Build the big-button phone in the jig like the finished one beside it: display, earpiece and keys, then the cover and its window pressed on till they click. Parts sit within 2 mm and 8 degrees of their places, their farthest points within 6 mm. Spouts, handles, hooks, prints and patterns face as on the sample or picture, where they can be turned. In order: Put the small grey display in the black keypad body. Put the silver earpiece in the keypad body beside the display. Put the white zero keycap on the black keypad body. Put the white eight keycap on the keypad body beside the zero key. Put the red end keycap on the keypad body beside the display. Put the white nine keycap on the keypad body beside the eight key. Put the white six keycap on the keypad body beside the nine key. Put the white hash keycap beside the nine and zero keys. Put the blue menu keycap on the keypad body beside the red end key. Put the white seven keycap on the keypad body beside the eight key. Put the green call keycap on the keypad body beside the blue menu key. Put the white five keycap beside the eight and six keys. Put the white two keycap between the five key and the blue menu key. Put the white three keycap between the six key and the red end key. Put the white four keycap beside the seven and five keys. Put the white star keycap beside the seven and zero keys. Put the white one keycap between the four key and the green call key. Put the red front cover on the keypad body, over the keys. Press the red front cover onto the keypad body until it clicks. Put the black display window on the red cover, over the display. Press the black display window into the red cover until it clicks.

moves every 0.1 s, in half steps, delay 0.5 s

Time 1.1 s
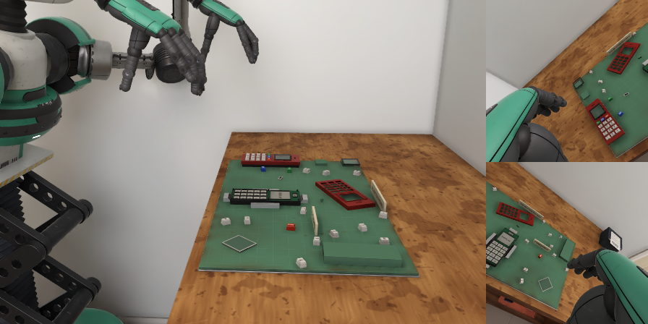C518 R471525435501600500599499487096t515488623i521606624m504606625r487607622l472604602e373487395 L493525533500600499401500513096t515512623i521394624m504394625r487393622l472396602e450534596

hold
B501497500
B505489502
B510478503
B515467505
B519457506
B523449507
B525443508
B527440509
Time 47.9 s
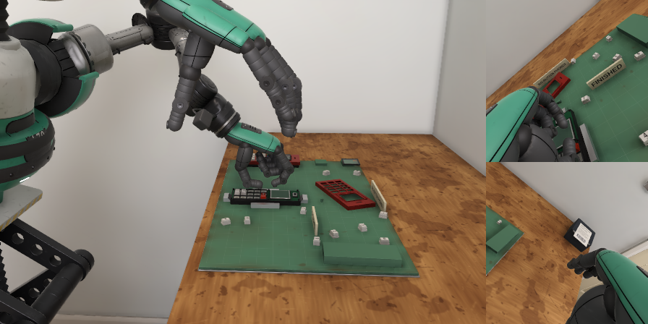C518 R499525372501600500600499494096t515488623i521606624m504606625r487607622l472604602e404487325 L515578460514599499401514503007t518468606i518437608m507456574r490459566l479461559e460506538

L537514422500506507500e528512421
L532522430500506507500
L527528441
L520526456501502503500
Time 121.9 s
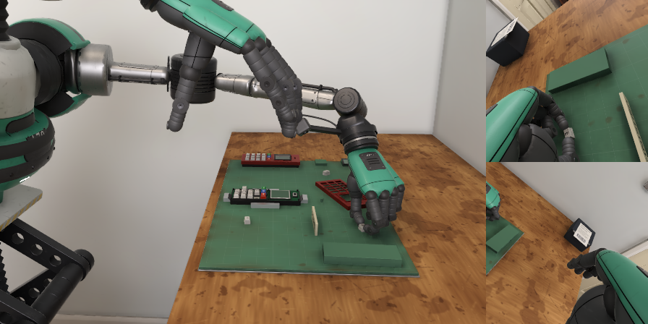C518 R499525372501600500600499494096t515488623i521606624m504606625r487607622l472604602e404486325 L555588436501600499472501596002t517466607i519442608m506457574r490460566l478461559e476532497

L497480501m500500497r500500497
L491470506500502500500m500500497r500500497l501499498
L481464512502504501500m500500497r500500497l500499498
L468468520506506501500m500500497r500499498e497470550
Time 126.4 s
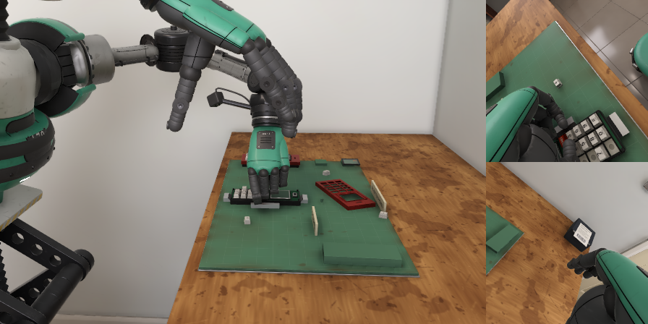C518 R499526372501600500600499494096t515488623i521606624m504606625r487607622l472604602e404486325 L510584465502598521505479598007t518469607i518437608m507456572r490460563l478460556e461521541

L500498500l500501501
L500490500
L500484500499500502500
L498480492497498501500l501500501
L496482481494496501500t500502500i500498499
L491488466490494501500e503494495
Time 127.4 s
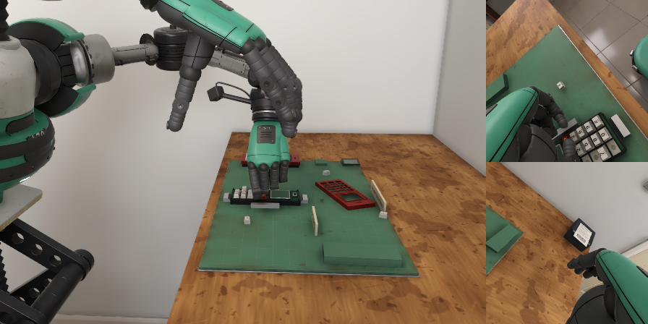C518 R499525372501600500600499494096t515488623i521606624m504606625r487607622l472604602e404486325 L510580463501598519504481598007t518469607i518437608m507456574r490460566l479461559e461520541

L487514452484492499500
L488524462488494500500
L491522473491496499500
L497514486496496500500
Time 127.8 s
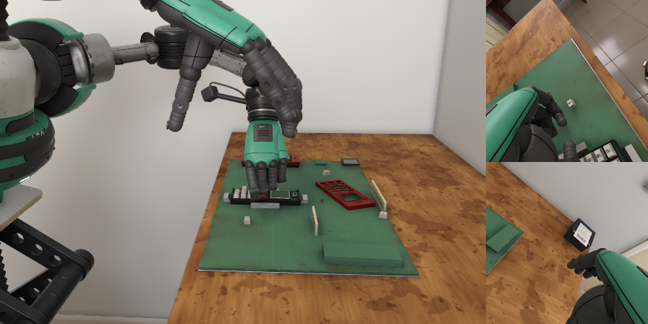C518 R499526372501600500600499494096t515488623i521606624m504606625r487607622l472604602e404487325 L507580452500600508498492600010t518471607i518435608m507456574r490460566l479461559e462520539

hold
hold
hold
hold
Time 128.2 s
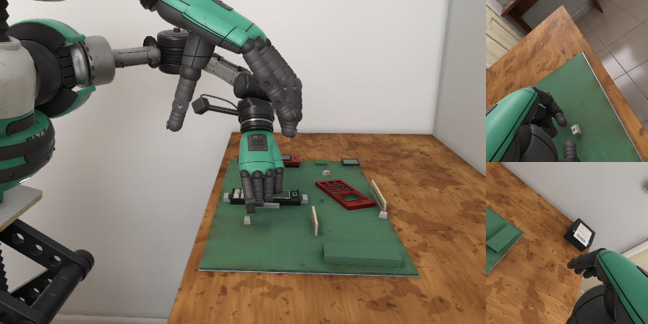C518 R499525372501600500600499494096t515488623i521606624m504606625r487607622l472604602e404487325 L505583444500600501493499600010t518471607i518435608m507456574r490460566l479461559e463523538

L500504500
L500510500498500499500
L500514500
L500512500
L500508500
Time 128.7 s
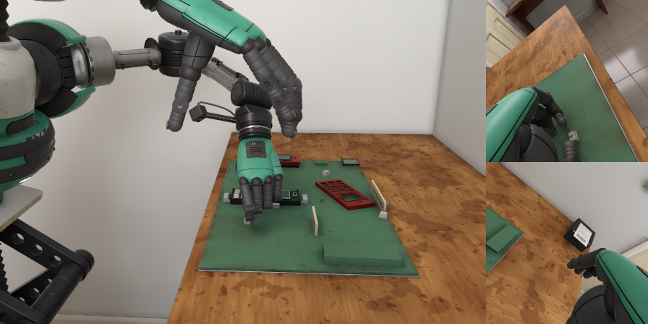C518 R499525372501600500600499494096t515488623i521606624m504606625r487607622l472604602e404487325 L505585443500600499492501600010t518471607i518435608m507456574r490460566l479461559e464524538

L500504500
L500502500
Lt500497500i500502500
Lt500495500i500505500
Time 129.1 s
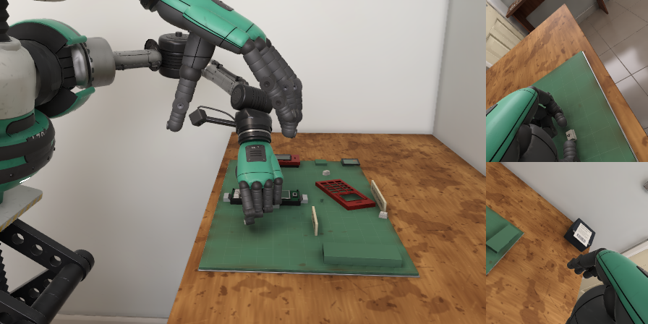C518 R499525372501600500600499494096t515488623i521606624m504606625r487607622l472604602e404487325 L505587443501600499492502600010t518471607i518435608m507456574r490460566l479461559e464525538

hold
Lt500497500i501505500
Li501505500
Lt500499500i501505500
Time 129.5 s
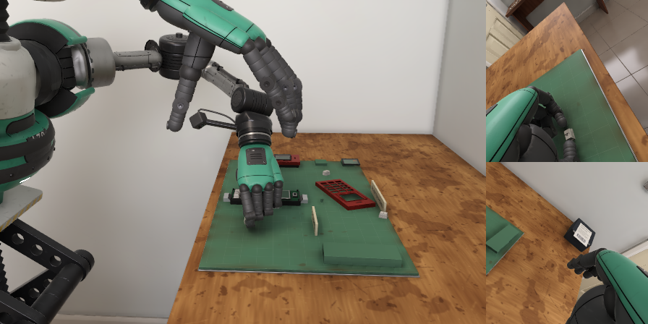C518 R499525372501600500600499494096t515488623i521606624m504606625r487607622l472604602e404487325 L506588443501600499492501600008t518469607i518436608m507456574r490460566l479461559e464525538

Lt500502499i500501499
Lt500499498i500502498m500500498r500500498l500500498
Li500501498m500500497r500500497
L500492500t500496499i500502499m500500497l500500497
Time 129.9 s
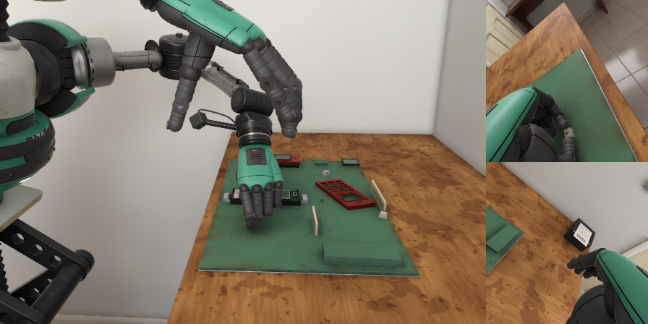C518 R499525372501600500600499494096t515488623i521606624m504606625r487607622l472604602e404487325 L506588443501600499492501600002t518466607i519441608m507456574r490460566l479461559e464525538

L499482502t500497499m500500497r500500497
L500472512498500499500m500500497r500500497l500500498
L501468522493502500500i501503499m500500497l500499498
L503472537488504500500i501504499m500500497r500499498e473500535
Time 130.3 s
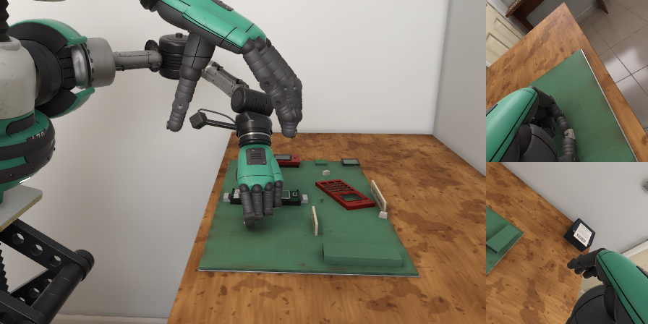C518 R499526372501600500600499494096t515488623i521606624m504606625r487607622l472604602e404487325 L506588443501600499492501600002t518467606i518442607m507456572r490460565l479460558e464525538

L502480550484504499500
L503488563481504500500
L503496570478506501500r500499499l501500499
L505500571477506502500
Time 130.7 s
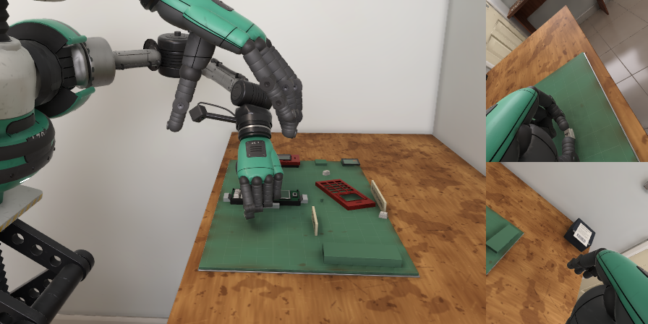C518 R499525371501600500600499494096t515488623i521606624m504606625r487607622l472604602e404487325 L506582446501600495493505600002t517466606i519442608m507456568r490460561l478460555e462524540

L506502570477506502500
L506504565480506502500
L505506557483506501500e471510520
L503508544486504500500
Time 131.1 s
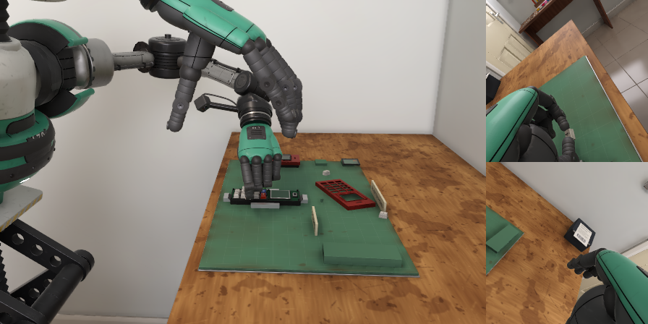C518 R499525372501600500600499494096t515488623i521606624m504606625r487607622l472604602e404487325 L506580457502599484496517599002t517466606i519442608m507456566r490459560l478459554e453528550

L502508532490502501500
hold
hold
hold
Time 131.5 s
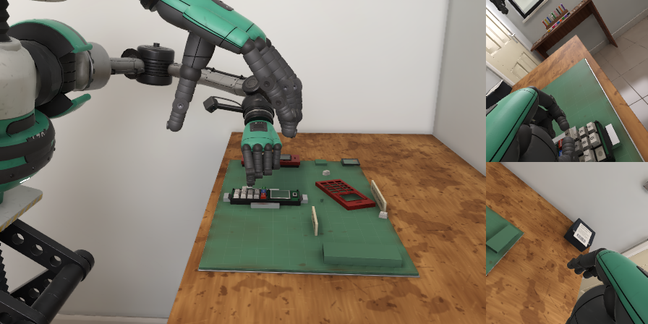C518 R499525372501600500600499494096t515488623i521606624m504606625r487607622l472604602e404487325 L507581471500595468500532595002t517466606i519442608m507456566r490459560l479459554e444532557

hold
L499502502493498500500
L501506503487496502500
L501508503489496503500
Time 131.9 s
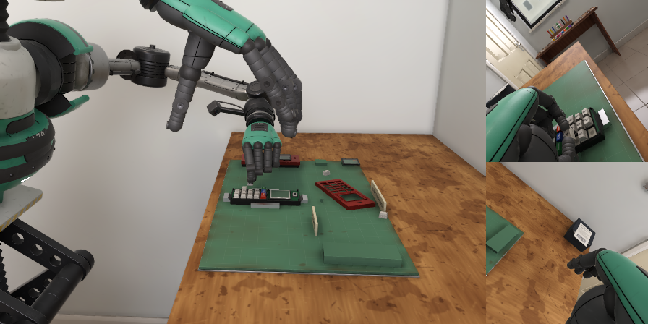C518 R499526372501600500600499494096t515488623i521606624m504606625r487607622l472604602e404487325 L507582474500594465501535594002t517466606i519442608m507456566r490459560l479459554e442533558

L500508500494498501500
L500508500
L500508500
hold
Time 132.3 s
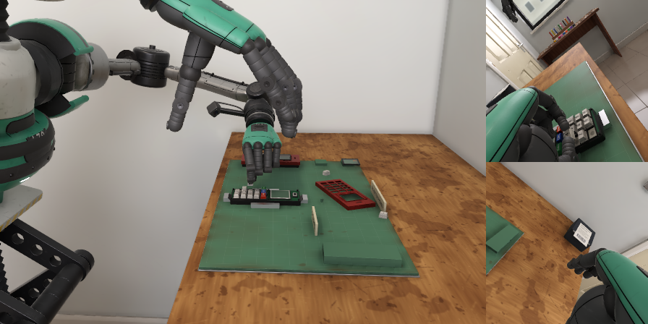C518 R499525372501600500600499494096t515488623i521606624m504606625r487607622l472604602e404487325 L508582474500592460499540592002t517466606i519442608m507456566r490459560l479459554e442534558

L500502500
hold
Lt501498499i500503498
Lt500499500i500501500
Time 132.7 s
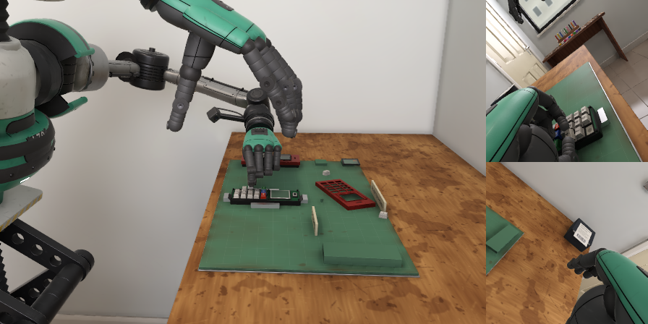C518 R499525372501600500600499494096t515488623i521606624m504606625r487607622l472604602e404487325 L508584474500591459498541591002t517466606i519442608m507456566r490459560l479459554e441535558

Lt500501500i500499500
Li500498500
Lt500502500i500497500
Lt500503500i500497500
Lt500501500i500497500m500500503r500500502l500500502
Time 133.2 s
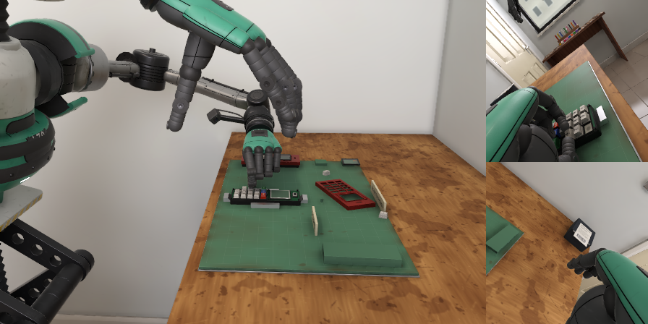C518 R499525372501600500600499494096t515488623i521606624m504606625r487607622l472604602e404487325 L508584474500591459498541591002t518466606i518442608m507456566r490459560l479459554e441535558

Lm500500505l500501504
Lm500500506
L500496500i499500499r500500502l500502503
L500494500m500500503r500500502l500500502
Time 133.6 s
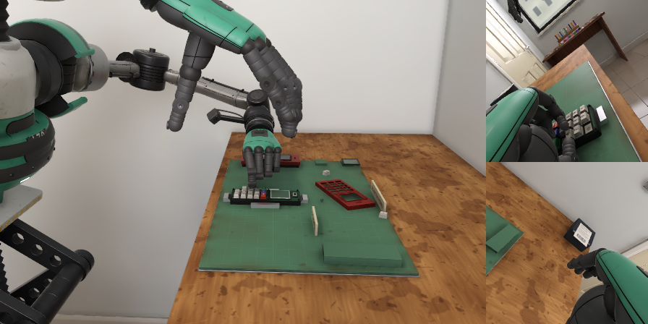C518 R499525372501600500600499494096t515488623i521606624m504606625r487607622l472604602e404487325 L508584474500591459498541591006t518469606i519439608m507456566r490459560l479459554e441535558

Lr500500502l500500502
Lr500500502
Lr500500502
hold
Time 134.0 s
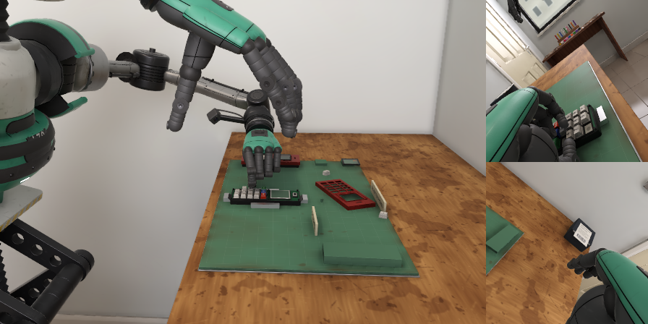C518 R499525372501600500600499494096t515488623i521606624m504606625r487607622l472604602e404487325 L508584474500591459498541591007t518469606i518438608m507456572r490459562l479460557e441535558

L497498501r500501501
L497492501
L501484498500498500500
L510480495503494499500
L520480491506486499500t500503500i500497500
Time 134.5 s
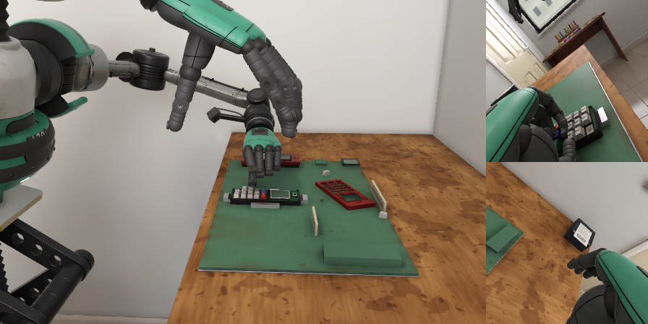C518 R499525372501600500600499494096t515488623i521606624m504606625r487607622l472604602e404487325 L508584474500591459498541591007t518469606i518438607m507456574r490459565l478461560e441535558

L537486483509478496500
L554494474512468496500
L569500465517458496500e534476479
L581502461518452497500e546464467
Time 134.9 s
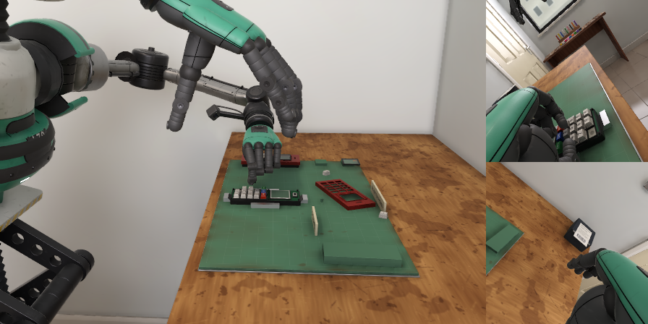C518 R499525372501600500600499494096t515488623i521606624m504606625r487607622l472604602e404487325 L508581474501591459496541591007t518469606i518438607m507456574r490460566l478461560e441534558

L594498455523446498500
L601498452524442499500
L603498451523442500500
L607500453523442500500e577436392
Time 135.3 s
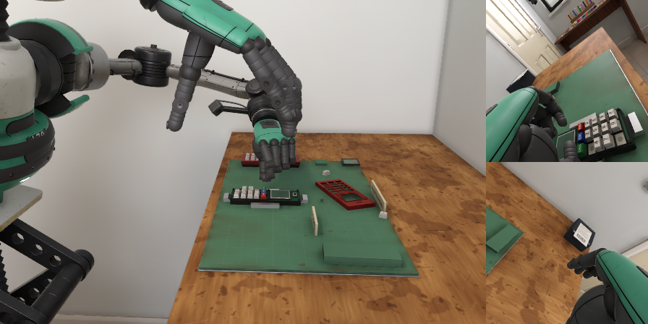C518 R499525372501600500600499494096t515488623i521606624m504606625r487607622l472604602e404487325 L519580469510594468477533592011t518472606i518435608m507456574r490460566l478461560e446532556

L606502455524444503500e569448378
L599506458521448504500e562476371
L584512463518456504500e548500377
L567522471516462505500e534514389
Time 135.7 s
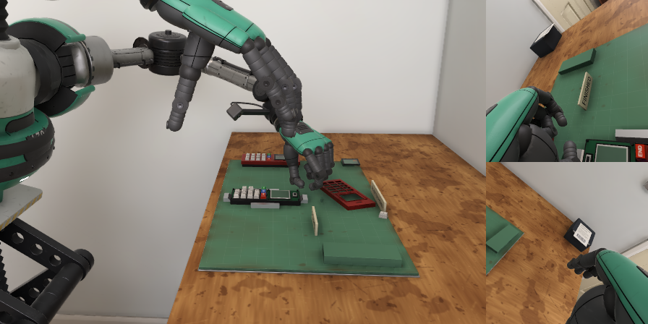C518 R499526372501600500600499494096t515488623i521606624m504606625r487607622l472604602e404486325 L539580460517598489443519580011t518472606i518435608m507456574r490460566l478461560e460521543

L550518480510472504500e522516412
L533514485506480501500
L516508493504490500500
hold
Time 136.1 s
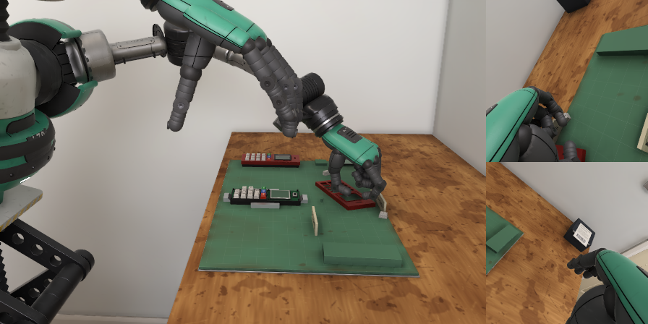C518 R499526371501600500600499494096t515488623i521606624m504606625r487607622l472604602e404487325 L561582452511599510416504555011t518472606i518435608m507456574r490460566l478461560e472515518

hold
hold
L500504500
L500508500498498499500
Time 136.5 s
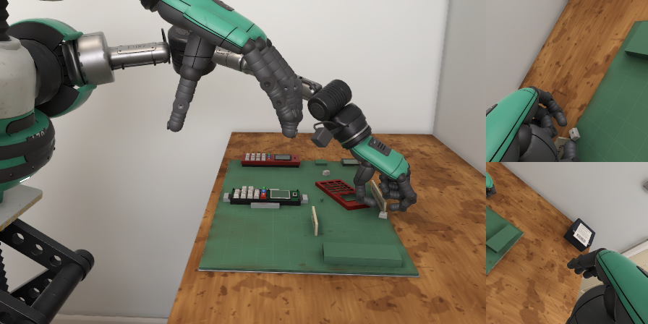C518 R499526371501600500600499494096t515488623i521606624m504606625r487607622l472604602e404486325 L566585449508599515410500544011t518472606i518435608m507456574r490460566l478461560e476518504

L500512500
L500510500
L500506500
L500502500t500497500i500502500
Lt500495500i500505500
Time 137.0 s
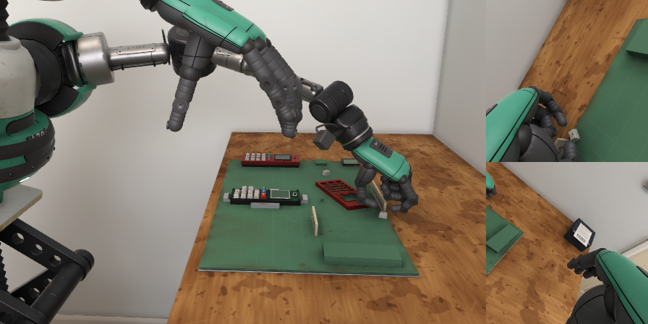C518 R499525372501600500600499494096t515488623i521606624m504606625r487607622l472604602e404487325 L566585449508599515410501544011t518472606i518435608m507456574r490460566l478461560e476519504

hold
L500500500i501505500
Lt500498500i501505500
Li501505500
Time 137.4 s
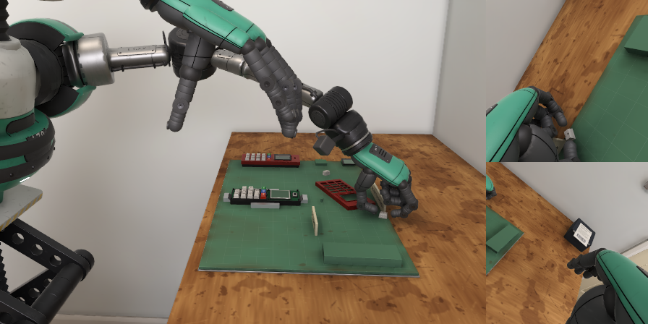C518 R499526372501600500600499494096t515488623i521606624m504606625r487607622l472604602e404487325 L567587449508599514410501544011t518471606i518435608m507456574r490460566l478461560e476520503

Li500502500
Lt500500499i500501499l501500499
Lt500498498i500502498m500500497r500500497l501500497
L499492502i500504498
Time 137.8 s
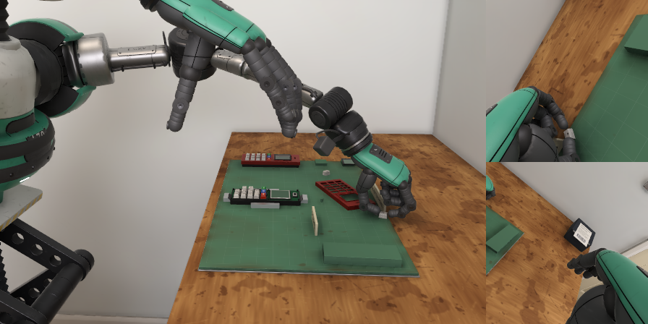C518 R499525372501600500600499494096t515488623i521606624m504606625r487607622l472604602e404487325 L567587449508599514410501544002t518466606i519441608m507456574r490460566l478461560e476520503

L497482501t500497499m500500497r500500497l500500497
L492470505502492501500m500500497r500500497l500500498
L483464508503484502500m500500497l500499498
L469466511502472504500m500500497r500499498l500499498
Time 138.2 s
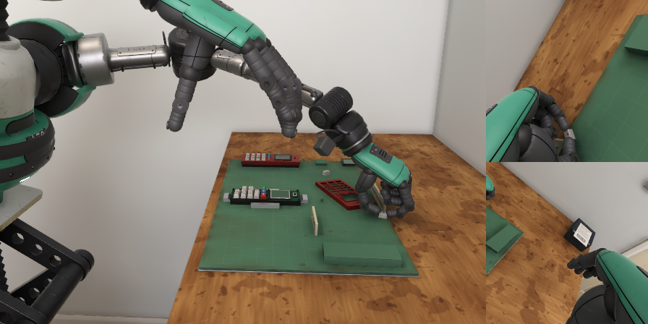C518 R499526372501600500600499494096t515488623i521606624m504606625r487607622l472604602e404487325 L567587449508599514410501544002t518467606i519442608m507456573r490460565l479461558e476520503

L459474517503460507500
L446486523504448509500e490456501
L436494526503440511500m500500499r499499499
L425498529502432513500
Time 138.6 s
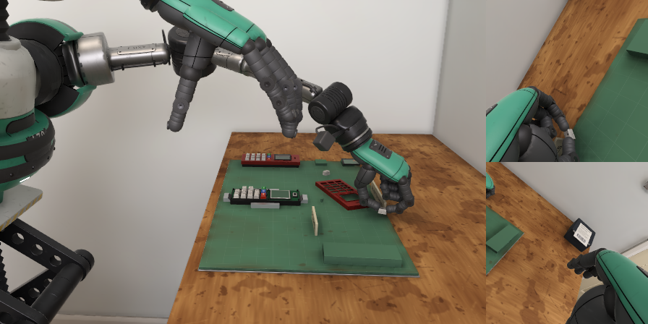C518 R499526372501600500600499494096t515488623i521606624m504606625r487607622l472604602e404487325 L566583450507599515409500540002t518466606i518443608m507456570r490460561l479461555e475516505

L418500534500426514500
L411500537499422513500e489472510
L407500539496422514500e489474517
L405498542496424514500e488480528
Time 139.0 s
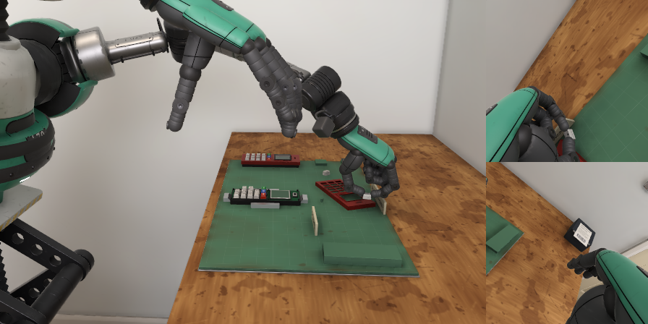C518 R499526372501600500600499494096t515488623i521606624m504606625r487607622l472604602e404487325 L556579453497598517401495511002t518467607i518443608m507456567r490459560l479460554e473508506

Re500500500 L404498541493424515500e487486536
L405500540490422513500e483488546
L407504539490424513500e482494552
L418496536489428510500e478492555
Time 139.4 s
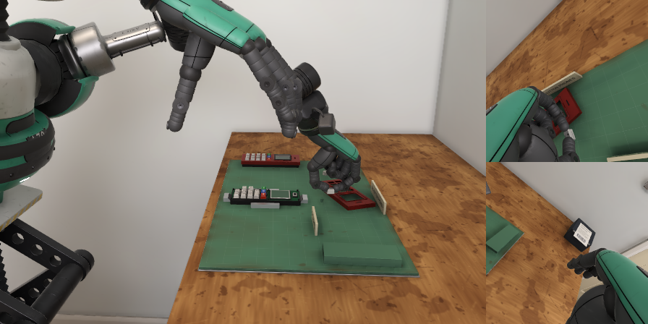C518 R499526371501600500600499494096t515488623i521606624m504606625r487607622l472604602e404487325 L535579461479598507413485454002t518467607i518443608m507456567r490459559l478460554e471502509

L423502532490434508500
L434506527490444505500
L446510523491454504500
L459514517493466503500
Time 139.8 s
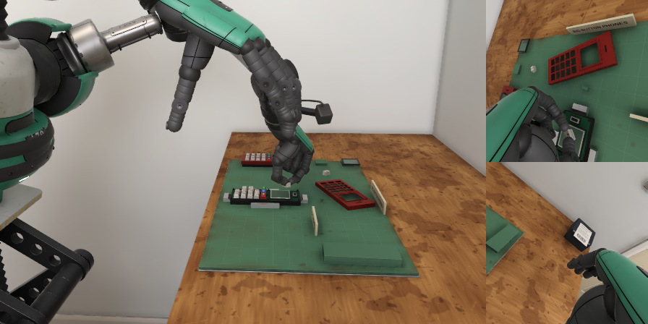C518 R499526372501600500600499494096t515488623i521606624m504606625r487607622l472604602e404486325 L518579467473596489445476420002t518467607i518443608m507456567r490459559l478460554e468499518

L472514511496476502500
L485508505498488503500
hold
L498500499
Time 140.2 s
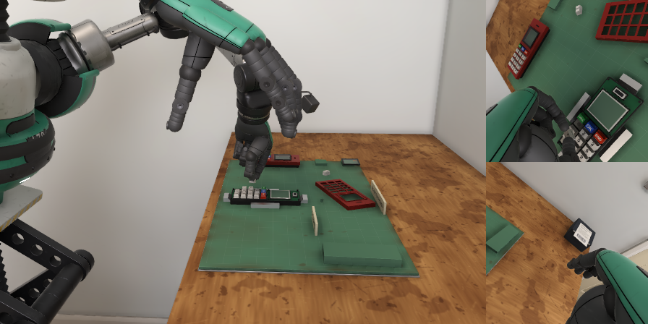C518 R499525372501600500600499494096t515488623i521606624m504606625r487607622l472604602e404487325 L504580473478593471484467407002t518467607i518443608m507456567r490459559l478460554e463500529

L499500497500500500500
L500500500
hold
L500502500499502494500
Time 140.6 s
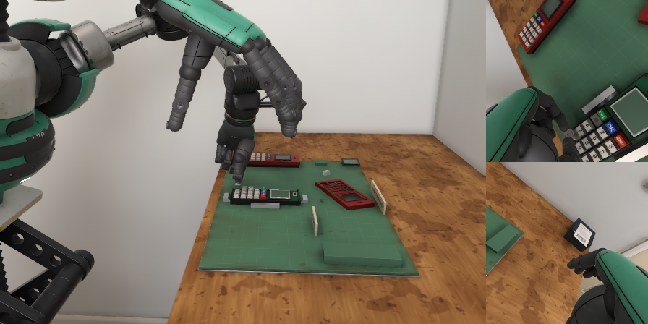C518 R499525372501600500600499494096t515488623i521606624m504606625r487607622l472604602e404487325 L499582474481592466499465406002t518467607i518443608m507456567r490459559l478460554e462501532

L501504498499504490500
L500506500499504490500
L500506500
L500508500
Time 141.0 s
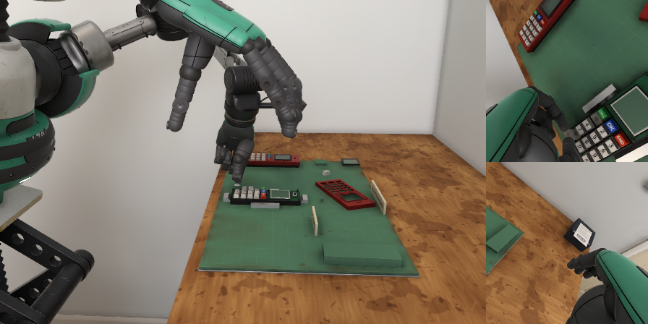C518 R499525372501600500600499494096t515488623i521606624m504606625r487607622l472604602e404487325 L499582474481592465499465406002t518467607i518443608m507456567r490459559l478460554e462501532

L500508500
hold
L500502500
hold
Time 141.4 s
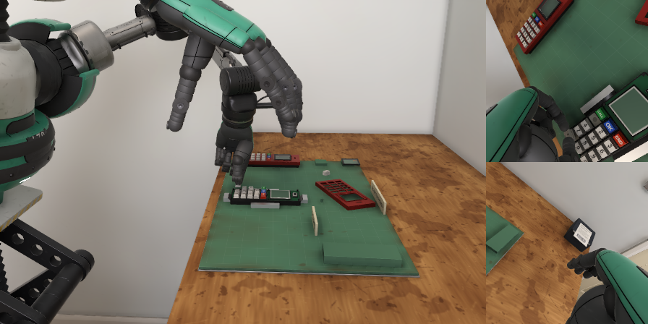C518 R499525372501600500600499494096t515488623i521606624m504606625r487607622l472604602e404487325 L499583474485593465495464407002t518467607i518443608m507456567r490459559l478460554e461501533

Lt500498499i501503499
Lt500499500i500501500
Lt500501500i500499500
Li500498500
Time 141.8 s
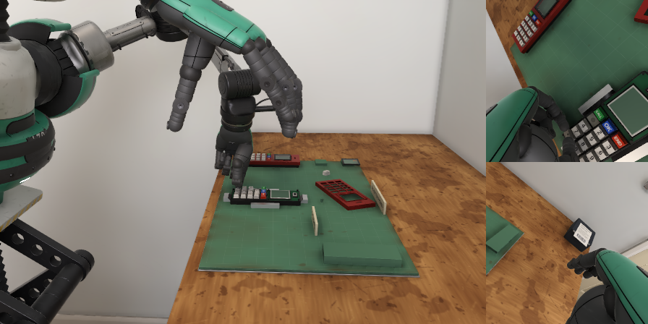C518 R499525372501600500600499494096t515488623i521606624m504606625r487607622l472604602e404487325 L499585474486593465495464407002t518467607i518443608m507456567r490459559l478460554e461501533

Lt500502500i500497500
Lt500503500i499497500
hold
Lt500499500i500498500m500500503r500500502l500500502
